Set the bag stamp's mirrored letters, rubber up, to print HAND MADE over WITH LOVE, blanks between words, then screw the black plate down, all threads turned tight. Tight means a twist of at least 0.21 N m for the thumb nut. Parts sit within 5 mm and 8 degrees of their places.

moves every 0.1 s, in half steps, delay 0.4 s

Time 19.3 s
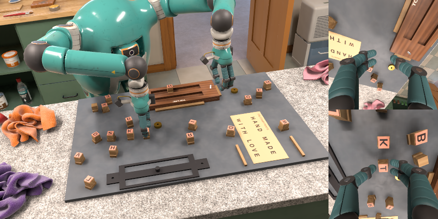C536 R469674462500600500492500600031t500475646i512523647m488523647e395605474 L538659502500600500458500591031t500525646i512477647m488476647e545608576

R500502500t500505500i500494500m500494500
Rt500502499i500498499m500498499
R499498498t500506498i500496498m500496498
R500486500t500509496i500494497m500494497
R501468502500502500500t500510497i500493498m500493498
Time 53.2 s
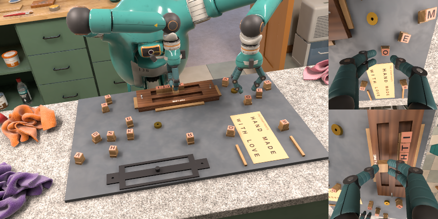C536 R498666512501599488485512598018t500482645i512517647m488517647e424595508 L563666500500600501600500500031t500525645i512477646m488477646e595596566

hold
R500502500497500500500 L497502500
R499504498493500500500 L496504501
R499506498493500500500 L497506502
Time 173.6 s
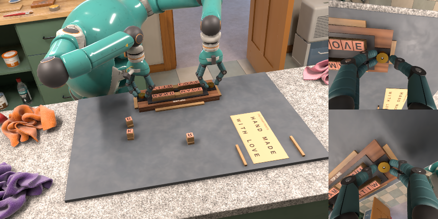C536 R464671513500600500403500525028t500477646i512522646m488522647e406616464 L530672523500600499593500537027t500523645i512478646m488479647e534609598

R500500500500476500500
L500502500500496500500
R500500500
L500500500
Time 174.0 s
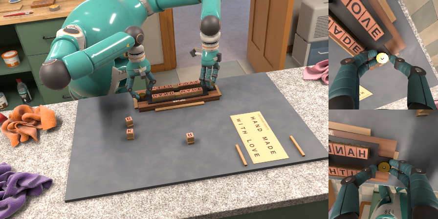C536 R464671513500600501413500451028t500477646i512522646m488522647e407617464 L531671524500600500542500591027t500523645i512478646m488479647e533605598

Rt500505500i500496500m500495500 L500500500500502500500t500496500i500504500m500504500
R500500500500504500500t500506500 L500500500500504500500m500505500
R500498500500514500500t500506500i500496500m500495500 L500500500500514500500t500496500i500504500m500505500
R500498500500552500500t500501499i500496500m500499499e498488501 L502500499500552500500t500496500i500499500m500505500
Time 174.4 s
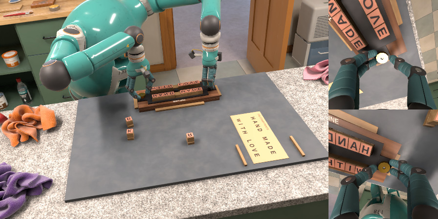C536 R464671513500600501415500447028t500477646i512522646m488522647e407618464 L531672524500600500537500593027t500523645i512478646m488479647e533606598

R499500498500590500500t500500499i500496500m500500499 L502500499500590500500t500498499i500502499m500502499
R499500498499606498500t500504499i500499500m500497499 L500500500500606500500t500494498i500506498m500504498
R500500500499610498500t500509498i500498499m500494499 L500500500502612499500t500494497i500508498m500504498
R500500500500612500500t500511497i500497498m500492498e498488501 L500500500502612499500t500493497m500505498
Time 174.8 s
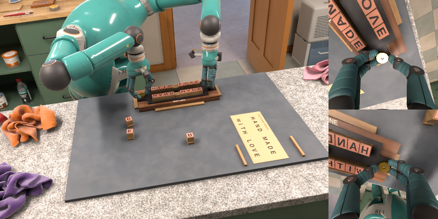C536 R464671513500600501411500455021t500481646i512518646m488519647e407616464 L531671523500600500546500589021t500519645i512480647m488482647e534606598

R498502501502612499500i500495498 L500500500500612500500t500493497
R498500501500612500500t500508497 L498500501500612500500t500492497i500507498m500506498
R498500501500612500500t500509497m500492498 L500500503500612497500t500491497
R500502503500612500500t500510496i500494498e500492500 L500500503500612497500m500506498
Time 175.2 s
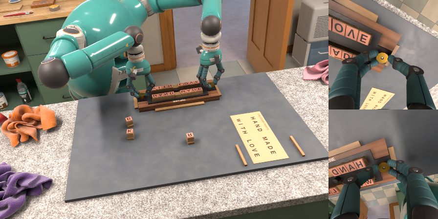C536 R464671512500600500405500531019t500482646i512517647m488519647e406615464 L531672523500600500595500530018t500518645i512482646m488483646e534609597

R500500503500612497500t500511496i500493498m500491497 L501498502502612499500
R500500503499610498500 L501500502502610499500
R501502502500610500500m500491497e497492500 L501500502500610500500
R501502502502610499500 L501500502500612500500
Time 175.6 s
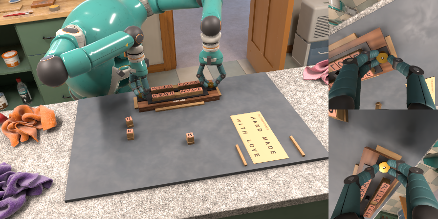C536 R464671512500600500450500587018t500483646i512517646m488518647e406614465 L531672523500600500591500459018t500518645i512482646m488484646e535611598

R501500502502612499500 L501500502500612497500
R501500502500612500500e502490503 L501500502500612497500
R503502500500612500500 L502500503500612500500
R503502500499612498500 L502500503500612500500
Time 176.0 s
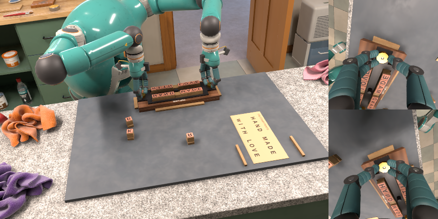C536 R463671512500600500539500592017t500483646i512517646m488518647e405611465 L530672523499600500522500402018t500518645i512482646m488484646e535614597

R503500500499612498500 L502500503500612497500
R503500500499612498500e498490501 L501500502500612497500
R503502500499612498500 L501500502502610499500e500498500
R502502499499612498500 L503500500500612500500
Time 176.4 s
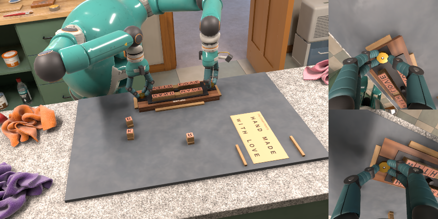C536 R463671513500600501594500534017t500483646i512516646m488518646e405610465 L530672523499600499443499418018t500518645i512483646m488484646e536615598

R502500499502612499500 L503500500500612500500
R502500499500612500500e500488503 L501500502502610499500
R502502499500612500500 L501500502502610499500
R502502499499612498500 L503500500500612500500
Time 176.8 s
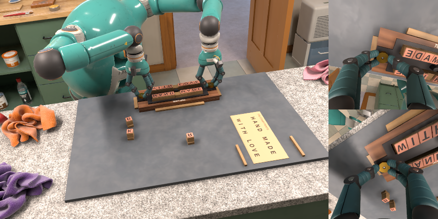C536 R463671513500600500588500453017t500483646i512516646m488518647e405608466 L530672523500600500401500487018t500518645i512482646m488484646e536616598

R500502497499610498500 L503500500500612500500
R500502497500610500500e501488504 L503500500499610498500
R500502497500604500500 L501500502499604498500
R499502498500566500500 L500500500502564499500
